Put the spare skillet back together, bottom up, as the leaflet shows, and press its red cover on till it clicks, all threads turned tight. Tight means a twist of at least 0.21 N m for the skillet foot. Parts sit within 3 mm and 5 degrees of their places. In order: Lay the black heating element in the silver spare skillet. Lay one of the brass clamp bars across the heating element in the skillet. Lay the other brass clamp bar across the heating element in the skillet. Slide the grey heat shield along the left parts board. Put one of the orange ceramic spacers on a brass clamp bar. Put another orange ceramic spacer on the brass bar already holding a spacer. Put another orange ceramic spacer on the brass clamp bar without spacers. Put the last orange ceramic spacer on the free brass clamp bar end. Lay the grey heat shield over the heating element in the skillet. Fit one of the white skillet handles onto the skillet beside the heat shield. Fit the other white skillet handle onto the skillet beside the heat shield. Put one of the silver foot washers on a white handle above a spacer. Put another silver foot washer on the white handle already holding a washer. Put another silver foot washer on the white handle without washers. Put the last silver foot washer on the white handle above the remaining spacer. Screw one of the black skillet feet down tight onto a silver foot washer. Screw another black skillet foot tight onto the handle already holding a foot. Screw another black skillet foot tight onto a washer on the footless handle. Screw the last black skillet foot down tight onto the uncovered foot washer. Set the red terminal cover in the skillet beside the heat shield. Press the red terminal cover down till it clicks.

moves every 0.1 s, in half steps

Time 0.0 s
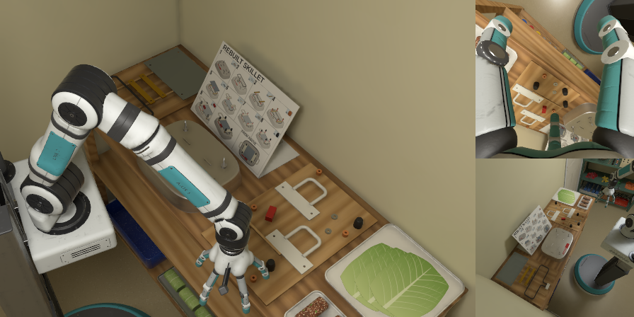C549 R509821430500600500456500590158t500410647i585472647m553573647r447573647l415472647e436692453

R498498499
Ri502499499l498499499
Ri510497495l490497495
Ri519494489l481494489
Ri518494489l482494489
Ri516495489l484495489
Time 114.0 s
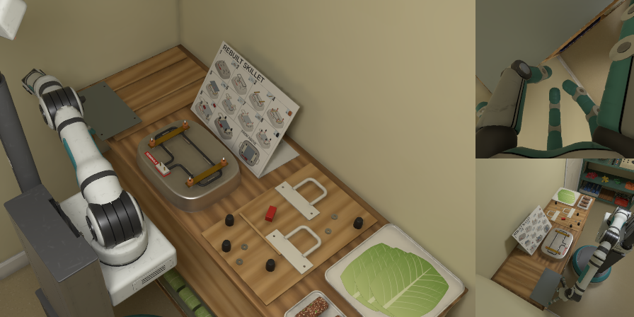C549 R365880623530592526424539448024t500480646i612464630m512516647r488516647l388464630e394774528

R510514511518494466500
R511514509520496467500
R511514509519496469500
R511512509518494474500
R510508506516496477500
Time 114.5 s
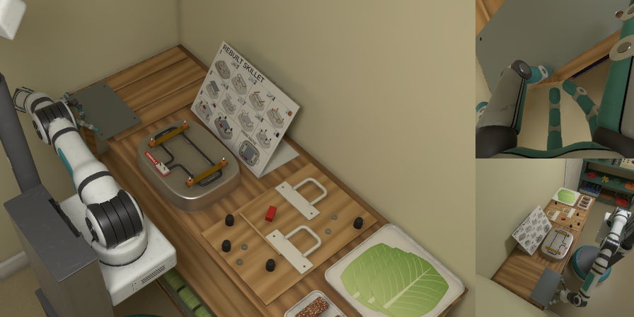C549 R368883626551576541440565453024t500480646i612464630m512516647r488516647l388464630e388786526

R507504504512498484500
R504502500507498492500
hold
hold
R501498498
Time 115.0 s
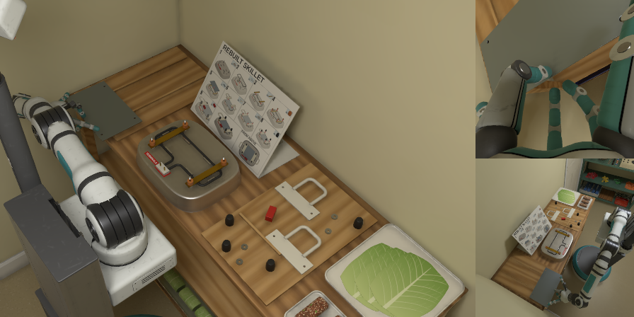C549 R369884627556569545446572456024t500480646i612464630m512516647r488516647l388464630e386790526

hold
R504498500
R516498508
R524498514
R527498516
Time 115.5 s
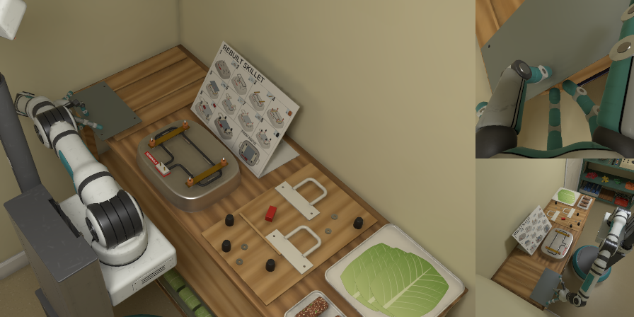C549 R371884629556569545446572456024t500480646i612464630m512516647r488516647l388464630e387791527

R527498516
R524498514
R519498511
hold
hold
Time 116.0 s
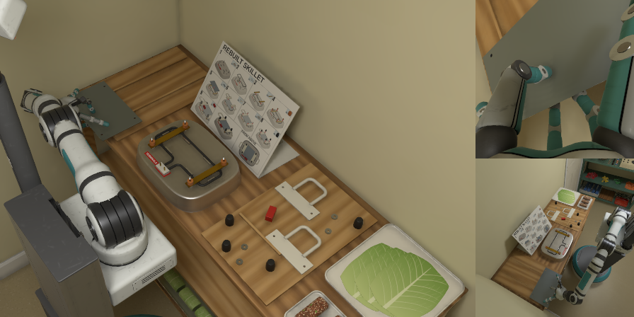C549 R376884633556570545446572456024t500480646i612464630m512516647r488516646l388464630e390791529

R502498497i501500499l499499499
Rt500504500m497497500r502497500
Rm497496500r503496500
Rt500504500i502499498m497496500l499500499
Rt500504500r503496500
Rt500504501m500500499r500500499
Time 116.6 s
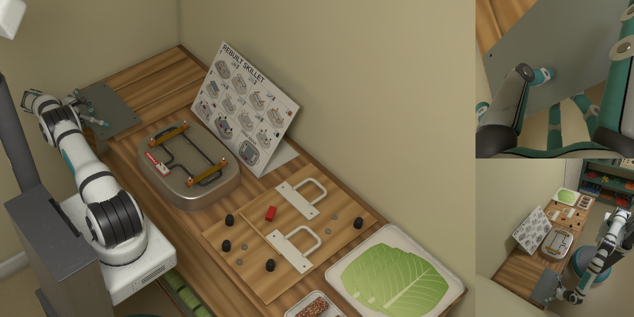C549 R376884633556569545446572456016t500484646i611464631m510513647r490513647l388464630e390791529

Rt500504500r500501499
Rt500505500
Rt500509495i499500500m495492496r506492496l499500499
Rt500521485i497501502m487482488r513481488l502501501
Rt500530473i495502505m481474478r518473478l504501504
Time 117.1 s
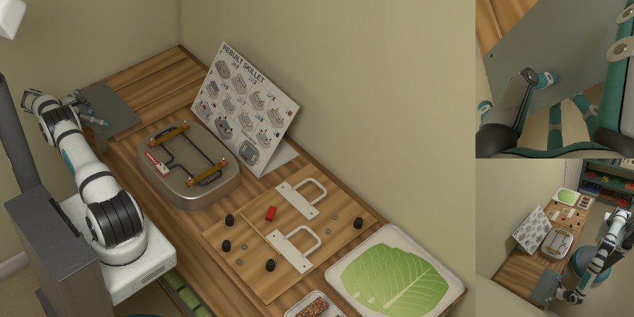C549 R376884633556569546446572456009t500490645i609464632m508511645r493512645l390465632e390791529

Rt500529474i495502505m482475478r517475478l506502505
Ri495502504m484476479l505502504
Rt500526478i495502504l505502504
Ri496501502l505502504
Rt500525479i498500501r516475478l504501503
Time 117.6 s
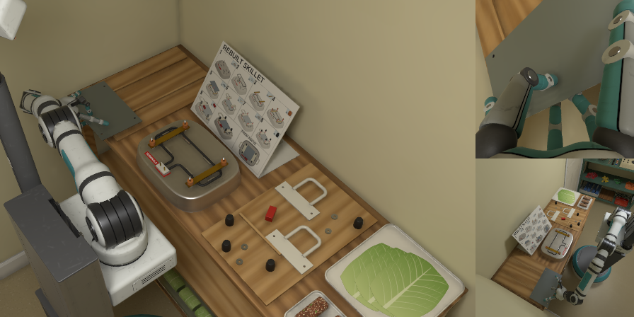C549 R376883633557568546447574457004t500493643i600468640m506510645r494510645l399467639e390792528

R502500497500500500500
R502496497505500496500i495501503m484476478
R504488498508500491500
R504478498510500487500
R503472499511500486500
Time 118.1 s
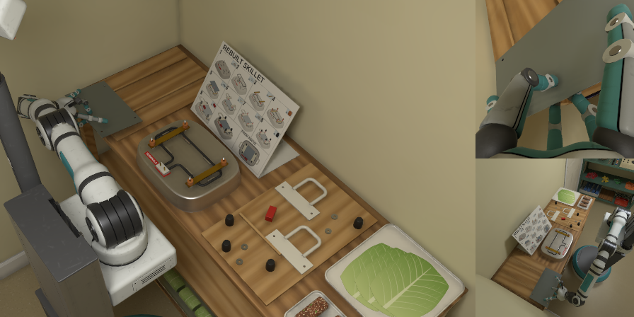C549 R377880633563558551455581463001t500495642i595469643m506508644r495508644l401468640e388793527

R504466500514500485500t500523480i498501501m484479479r515478479
R504462500514500485500
R504458500514500485500
R505454499515500483500i498501501m484481481r515480481
R505452499515500483500
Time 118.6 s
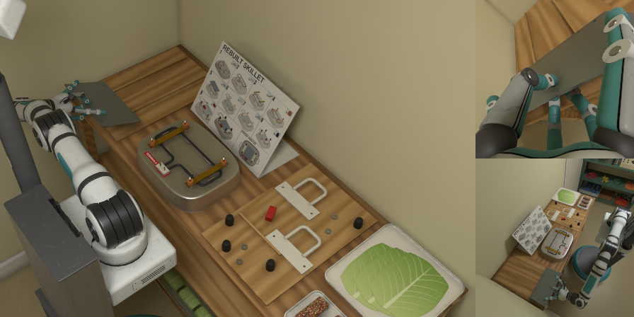C549 R378869634571540558469592475000t500494643i593470644m506506642r495506643l401468640e386793526

R513446494510500487500
R526440480t500525479i498501501m485481482
R542442465504500498500
R557454452
R568462445502500497500
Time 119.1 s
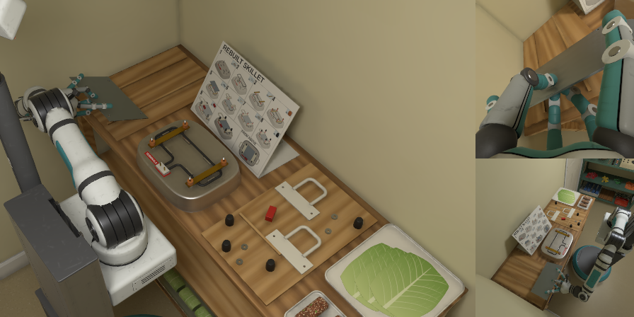C549 R388856626572535560473594478000t500493643i591471645m505507643r495506643l401468640e388772524

R579466438i499500500
R588470431503502495500t500525479
R591474426503502495500i499500500
R592478425503502495500
R595480424504502493500
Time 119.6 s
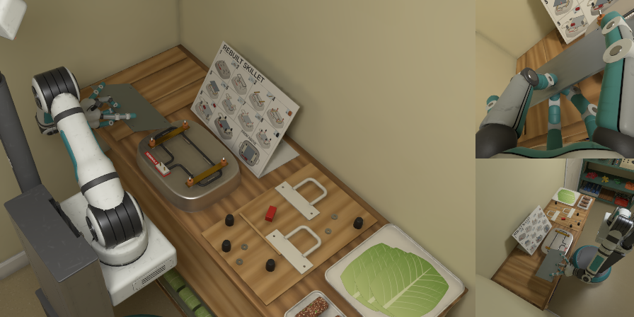C549 R410849609573532561476595480000t500493643i589471645m505506643r495506643l401468640e398748518

R594482426504502493500
R591486426505502496500t500524480
R588488427505502496500m485480481
R586490430503500495500
R582490433503500495500
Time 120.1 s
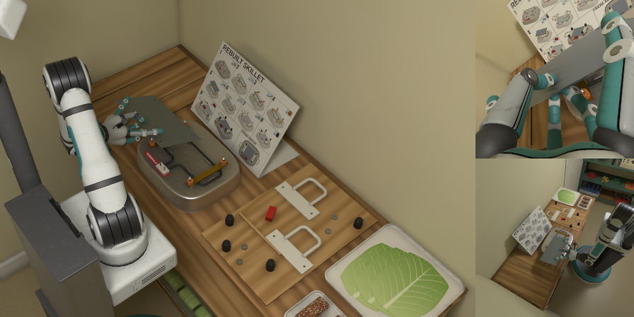C549 R437846587574527562479596483000t500493643i589471645m505506643r495506643l401468640e408736513

R580494436503502495500
R578496437503502495500
R574500439
R568502445
R552510456502502497500t500523481m484480480r515480481
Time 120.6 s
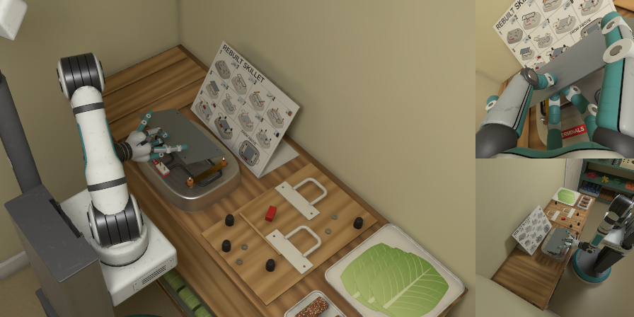C549 R457846571575524562481597484000t500493643i589471645m505506643r495506643l401468640e417731512

R535512469
R516508484
hold
hold
hold
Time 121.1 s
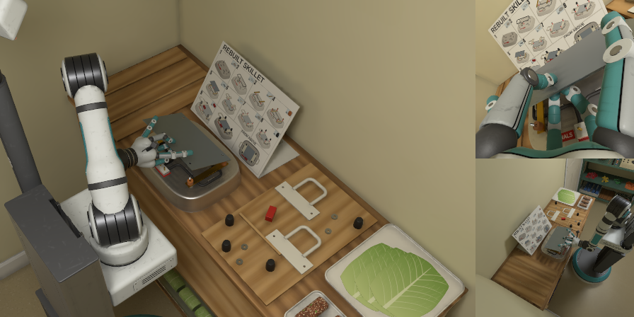C549 R460848568575523562482597485000t500493644i589471645m505506642r495506643l401468640e418733514

Rt500523482m484480479r515480480
hold
R499496497
hold
hold
R499498497
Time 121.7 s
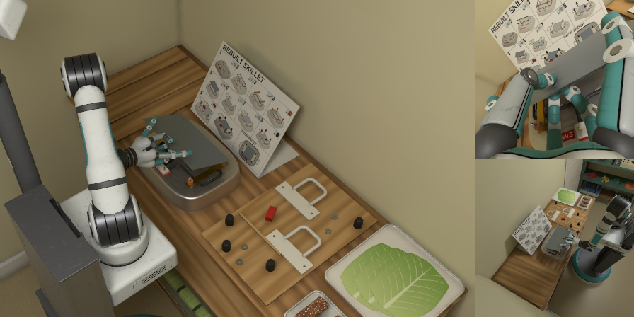C549 R460848568575523562482597485000t500492644i589471645m505506642r495506643l401468640e418733514

R499500497500500500500
R498502496499500502500t500522483m484479478
R498502496496500502500
R498502496496500502500
R499504497496500502500t500523482m483478476r515481481
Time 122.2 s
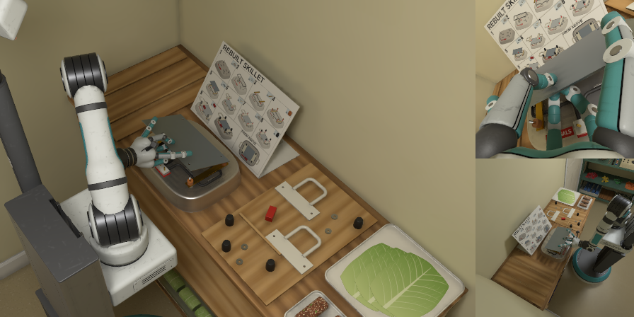C549 R460849568575527561480596482000t500492644i589471645m505506642r495506643l401468640e418732514

R498504496496500502500t500525479m485481482
R498504496495502504500
R498504496495502504500
R499504497496500502500t500522483m484480479r516480479
R499506497496500502500
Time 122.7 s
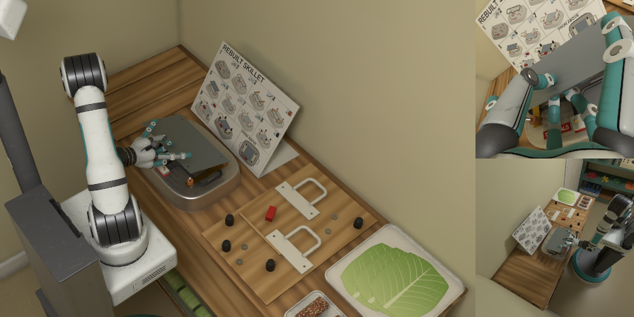C549 R459851568574532559477595478000t500493643i589471645m505506643r495505643l401468640e419731513

R500508496
R500510496
R499510497
R501510498
R501510498t500521484m484480478r517480478
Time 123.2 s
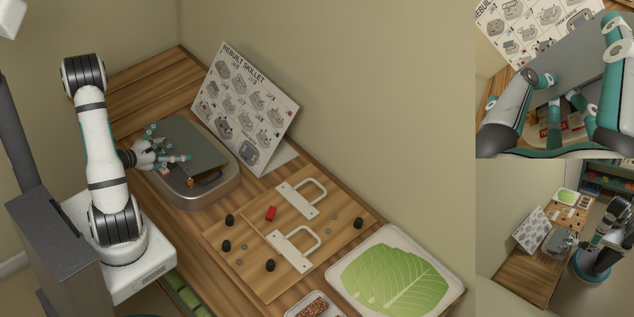C549 R459855568574533559476594477000t500493643i589471645m505506642r494505643l401468640e418733515

R501510498
R499512497499500502500
R501514498
R501510498494500506500
R501506498491500511500t500520485m484479477r517479477
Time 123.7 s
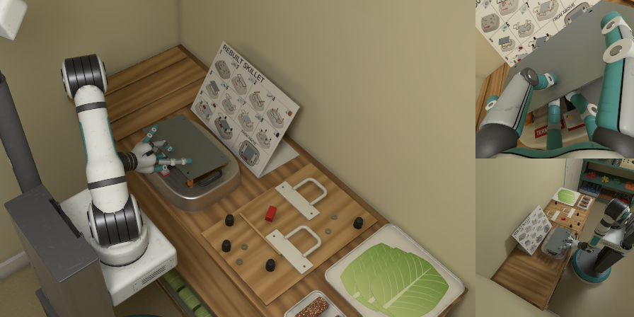C549 R459858568573535558475594476000t500493643i589471645m505506643r495506643l401468640e418735517

R502504497489500514500
R504504498485500517500
R503504499484500519500
R502506501484500519500t500519487r517478476
R503508499484500519500
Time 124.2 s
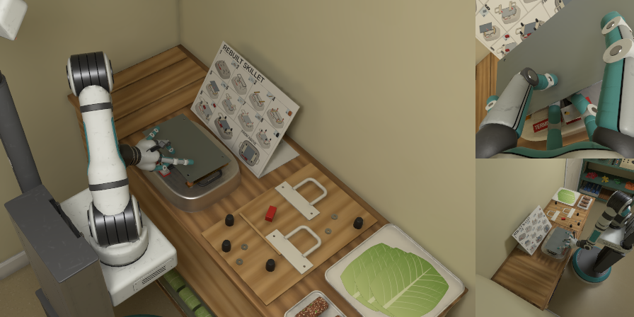C549 R459861568567553553461585465000t500493643i589471645m505507643r495507643l401468640e423729511

R503508499484500519500t500518488m483477475r517477475
R503508499484500519500
R503506499486500515500
R503508499491500511500m483474473r517475473
hold
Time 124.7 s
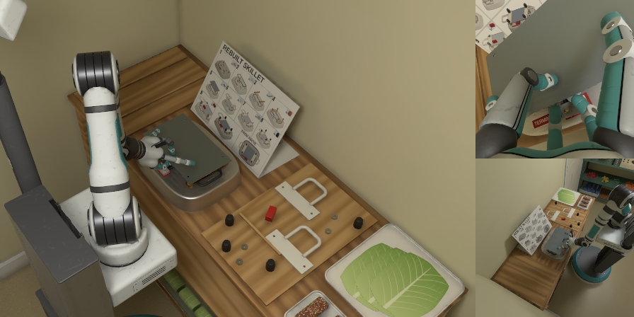C549 R459862568560564548451576458003t500493643i589471645m505509644r494509645l401468640e428725507

hold
R501510498489500510500t500515490i499500500m485475475r516475474
R503510499485500514500t500510494m487478480r514479480
R504512500484498516500t500507497m491482485r510482485
R504512500484500516500t500513492m493490492r507489492
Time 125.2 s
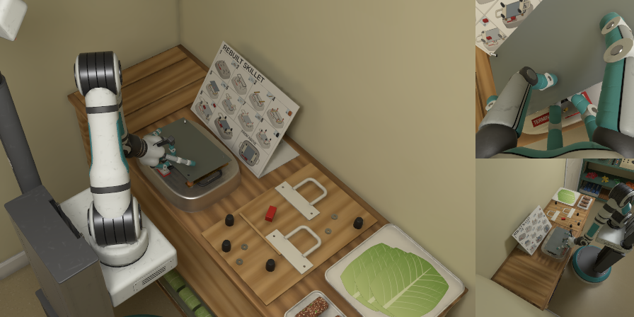C549 R460862568557569545449573454003t500492643i588471645m506509644r495509645l401468640e430723506

R504506498486500515500t500511494m494491493r506489493
R504508498488500516500t500509495m495491493r505489493
R504508498488500516500t500508496m495490494r505489493
R504508498491500515500t500507496i501500500m495490494r505488493
Rt500503499i507498497m497492496r503490495l496499497
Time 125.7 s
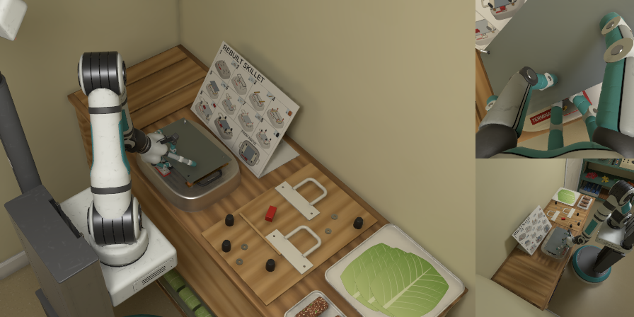C549 R460864568551577539443564449011t500492643i588471645m506514646r494515647l401468640e432722504

Rt500495502i516495491m502497499r499496498l492497494
Rt500490504i518494489m504500500r496499500
Rt500489504i517495488m504501500r496500500l488496490
R503500499i511497491m504502500r496501500
R499496497t500497501m503501500
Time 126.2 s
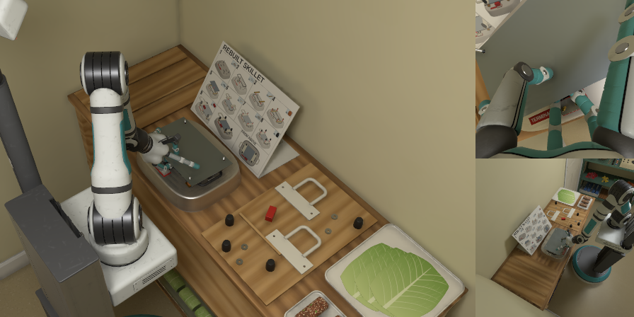C549 R460865568548579538441561448022t500481647i610464632m510516647r490515647l390464632e433722504

R493496491r498500500
R486494485i504499496m502499500
R483490483
R482488480m500498500
R478486478
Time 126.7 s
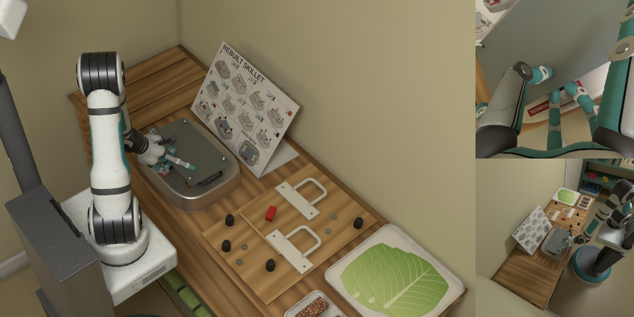C549 R456863565548579538441561448025t500480647i611464631m513517647r488516647l388463630e432720501

R476482478m499498499
R477476477m498499500r501499500
R477468477
R479460480m499500500r501500500
R483456483496500502500
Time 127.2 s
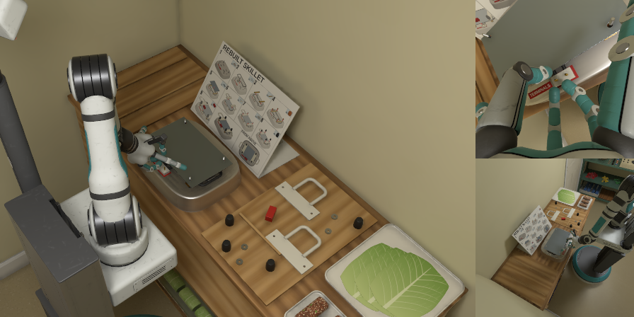C549 R450856560548579538441561448022t500480647i611464631m511515647r488515647l388463630e430715491

R495464492489500510500
R508474502483500520500
R514480508480500525500
R512482507480500525500
R510482506481500524500
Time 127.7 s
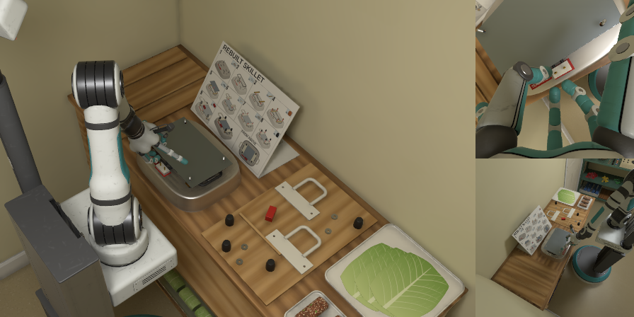C549 R450849560533591525431541440022t500480647i611464631m511515647r489515647l388463630e435711482

R510480506481500524500
R510482506480500525500
R510482506480500525500
R510482506481500524500
R510482506483500525500
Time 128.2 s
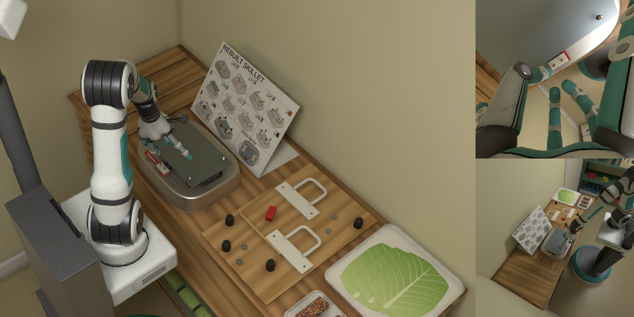C549 R452844562513599509425516436022t500480647i611464631m511515647r489515647l388463630e440711484

R507486504485500521500
R503492502491498511500
hold
R499498497500500500500
R500498496
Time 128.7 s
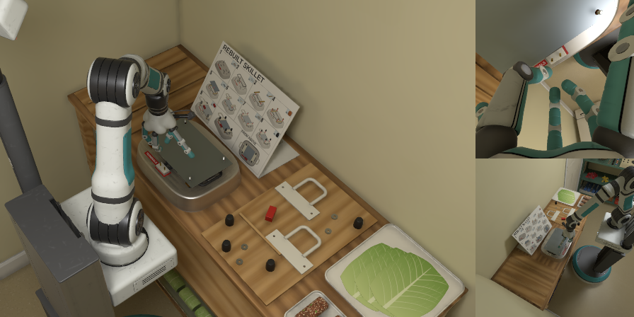C549 R453842563501600501425501434022t500480647i611464631m511515647r489515647l388463630e442712486

hold
hold
hold
R500498496
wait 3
Rt500495502m503505502r497505502
Rt500475506m515521506r485520506
Rt500453505m530541505r470541505
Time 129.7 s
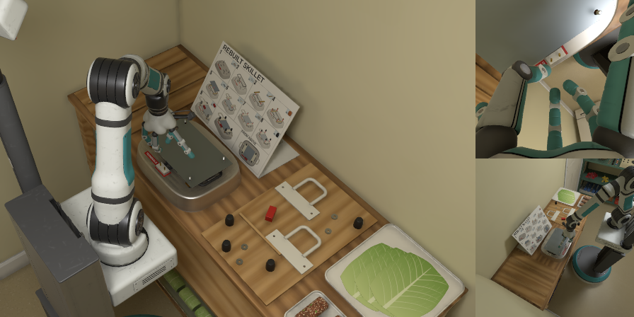C549 R453842562501600501424501434036t500473650i611464631m515520649r485521649l388463630e442712486

Rt500442499m535548500r465547500
Rt500455494m529540494r471540494
Rt500472493
hold
hold
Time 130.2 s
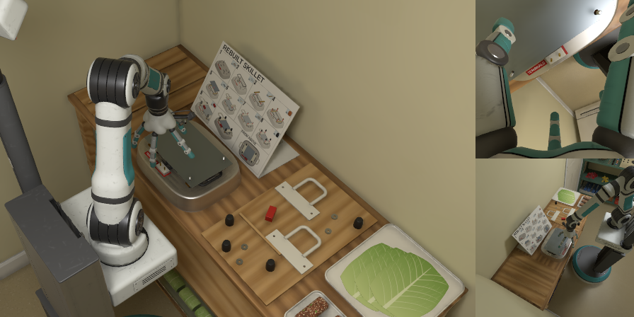C549 R453842562501600501424501434158t500410647i611464631m552571647r448571648l388463630e442712486

hold
R527506493500512500500t500503501i502499498m500500499
R558512488500526500500t500511500m498497500r502497500
R576516485502540501500t500513500m496494500r504494500
R585518483502548501500t500511499m494492500r506492499
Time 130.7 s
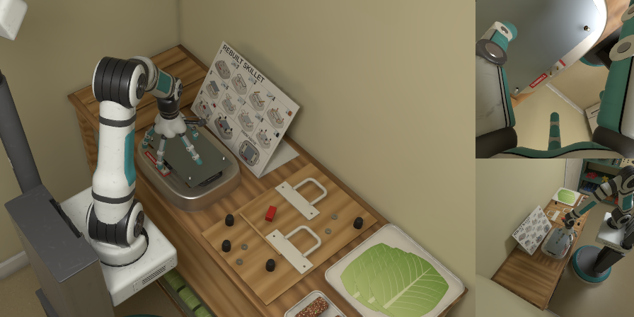C549 R464845561500600501414501450153t500419647i611464631m551569647r449569647l388463630e446713487

R586520482500556500500t500507500m494491500r506492500
R585520483500564500500t500506500m494491500r506492500
R586518484500570500500t500505500m494492500r506492500
R585520483500572500500t500505500m493491500r506491500
R584520485500574500500t500505500m493491500r506491500
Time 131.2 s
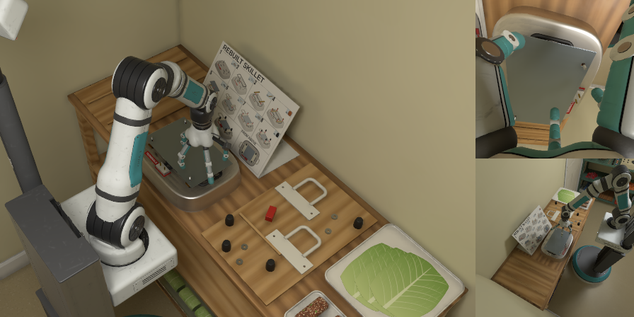C549 R486850557499600501400499503127t500428647i612464630m542557647r458558647l388463630e456716491

R580518483498576499500t500506500m493491500r506491500
R579518485499578497500t500507500m493491500r507491500
R578518484501578498500t500507500m493491500r507491500
R576518483500576500500t500508500m493490500r507491500
R576518485500576500500t500508500m493490500r507491500
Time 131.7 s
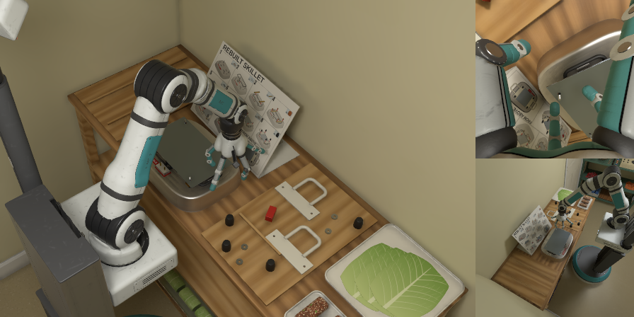C549 R508856553499600501429499570099t500438647i612464630m532544647r467545647l388463630e468721494

R576520485500578500500t500508500m493490496r507491498
R576520485498578499500t500508500m494492494r507490494
R579520485498576499500t500510500m497496497r503496498
R582520484501576498500t500511499m498498497r502497497
R582522484501576498500t500511494r501498497
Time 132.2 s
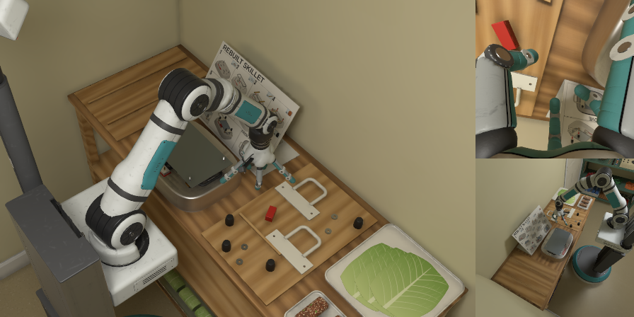C549 R533863549499600500503500600069t500453647i612464630m523532642r476533643l388463630e481730496

R582522484500574500500t500501500m499498498r502497498
R583524482500568500500t500504500i499500501m497496498r504495497l502501501
R585526483501562498500t500503497i501499499m500500499r500500499l500500499
R582528484499556497500t500505498i501500499m500499500r500499500
R576528485498550499500t500506497i499500501m498498499r501498499l499500499
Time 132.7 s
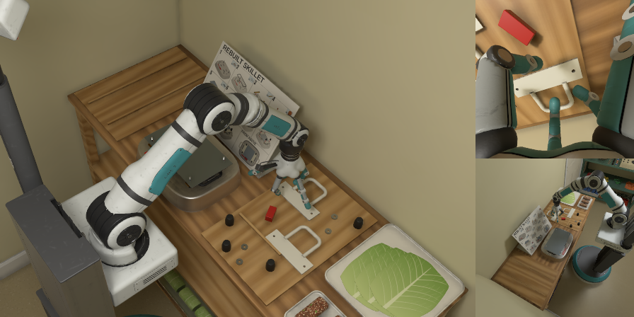C549 R556870545499600500562500578059t500461642i612464630m522530640r478530640l391465633e494742497

R563530489500538500500t500500498i501500499m501501500r499501500l496499496
R546528490501524498500t500500499m500500499r501500500l496499496
R523516493501512498500t500498499m502503501r499503501
Ri502499498m501502501r499502500
hold
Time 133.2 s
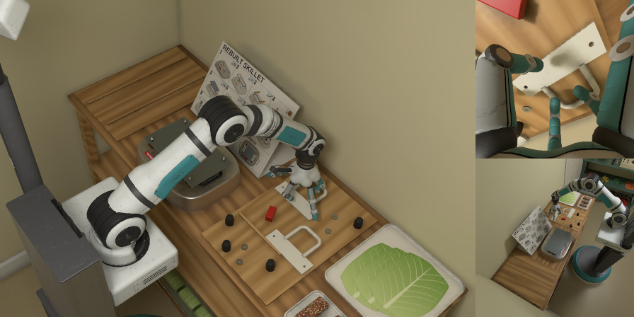C549 R567876543499600500577501563060t500462641i611464631m522531640r478531640l392465633e501750497

hold
Ri501500499
hold
R498498499
hold
R498498499
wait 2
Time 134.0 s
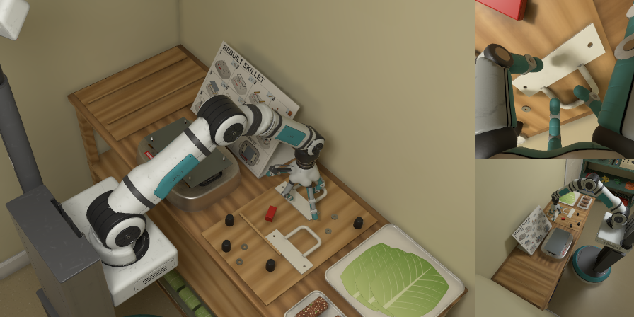C549 R566876543500600500577500564061t500462641i613463629m522531640r478531640l392465633e501750497

R498516499
R499532497
R501532498
R501524498
R498518499
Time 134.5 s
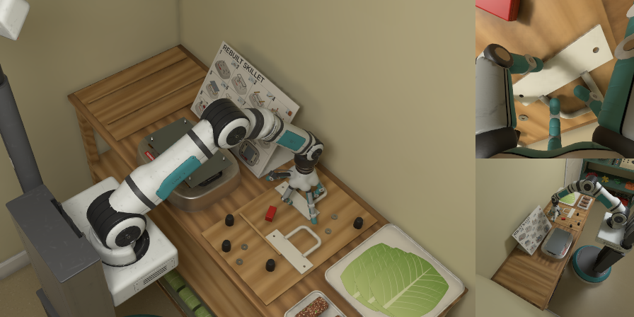C549 R566882543499600500577500564061t500462641i613463629m522531640r478531640l392465633e503754499

R498516496t500502497m499499498r501498498
R499514497t500505493m498496494r503496494
R499510497m498496494r503496494
Rt500503497m497496494r503496494
Rt500497504m500500499r499500500
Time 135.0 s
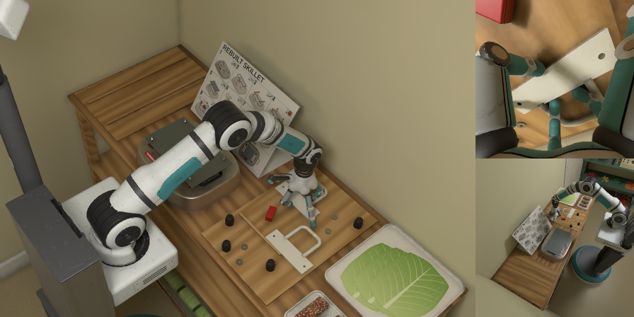C549 R566887543500600500577500564052t500466635i613463629m520528634r480528634l392465633e504756499

Rt500502503i498501502m498497500r501497500l496499497
Rt500504501i497501503m498496499r502496499l497499498
Rt500506497i496501504m497495497r504495496l499499499
R500502500501500498500t500507496m497495496r504495496l501500501
Rt500508495m497495496r503495496
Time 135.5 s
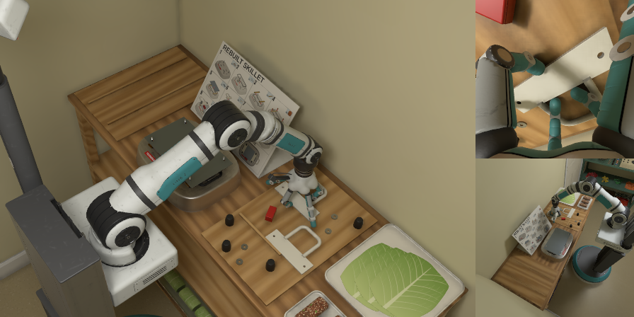C549 R566886543500600500577500564050t500465637i610464632m518527634r482527633l390464632e504756499

Rr502494497l501500501
R499500497t500508496i499500501m497494497
Rt500509496m497493496r502493497l502501501
R499492497
R499482497t500510495i499501501m497492496r503492496l501500501
R499470497t500510495m497491496l504501503
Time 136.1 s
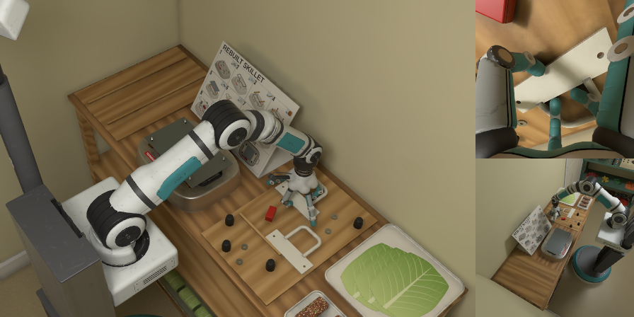C549 R566885543500600500577500564049t500466636i608465634m518526633r482526633l393465634e503755499

R499456497t500512493i499501501m497491496r503491496l505502504
R498430499l503501502
R500406500500498500500t500513492i499500501m496490495r504490495l503501502
R495390501500494500500
R486384503500490500500t500514491m496489494l503501502
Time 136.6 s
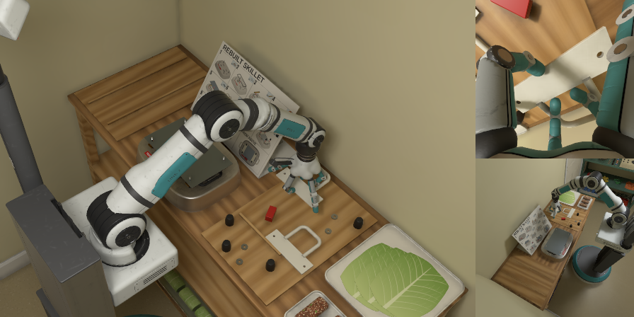C549 R566865543500600500576500565048t500466636i607465635m518526633r482526633l397467637e497743495

R466388514500484500500
R444400527500478500500t500516490i499500501m496488494r504488494l502501501
R426414537500472500500
R416428543499468502500t500517489m495487493l502500501
R410442544499466502500i499500501r505487494
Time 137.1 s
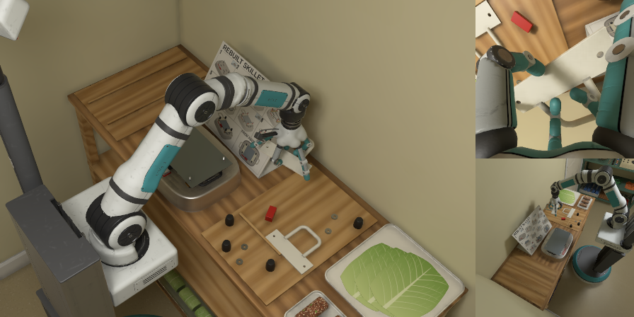C549 R552841551501600500561499579048t500466636i606466636m518526633r482526633l400468639e482728492

R408452545500466500500t500518488m495486493r505487493l502500501
R407458547500464500500
R404464547501460503500t500519487i499501501m495485492r505486492l502501501
R404472547501460503500
R406474548500460500500t500520486m494484491r505485491l502501501
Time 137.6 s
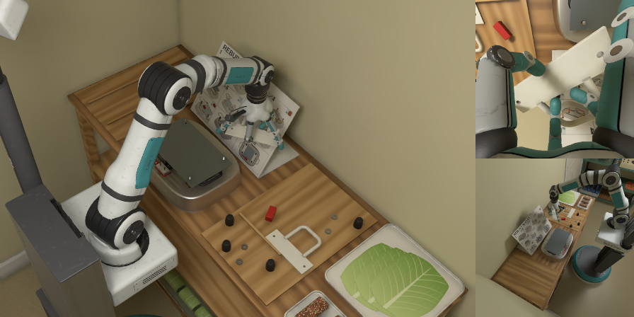C549 R523828566500600500526500597048t500466636i604466637m517526633r483526633l403468640e468721493

R405480546500460500500
R405482546502460501500t500522485i499500501m494484490r506484491l502501501
R404488547502462501500
R403490549502462501500t500523484m494483490r506483490l502501502
R400494550499460502500
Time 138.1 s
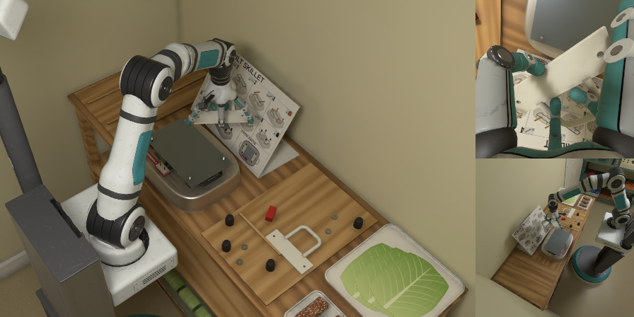C549 R496825581501600500488500599048t500466636i603467638m517526633r483526633l405469642e457719496

R398498549499460502500t500524482i499500501m493482489r506482489
R396506552502462501500
R395512551502462501500t500525481m493481488r507481489l502500501
R395518551502464501500
R398528549502468501500
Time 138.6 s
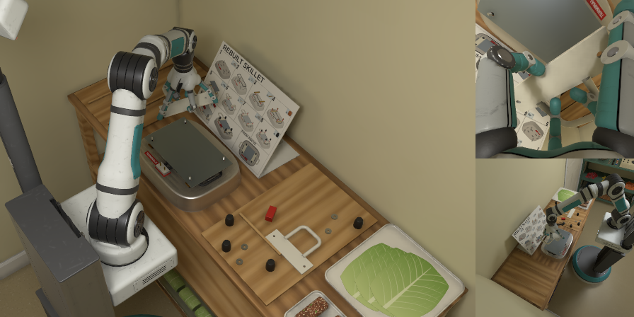C549 R470827594501600499455501589048t500466636i601467639m517526633r483526633l406470643e448723505

R407546547502472501500t500526479i499500500m493480487r507480488l503501501
R420564540502478501500
R448580525502484501500t500527478m492479487r507479487
R479588508502492501500
R497578498t500528477l503501502
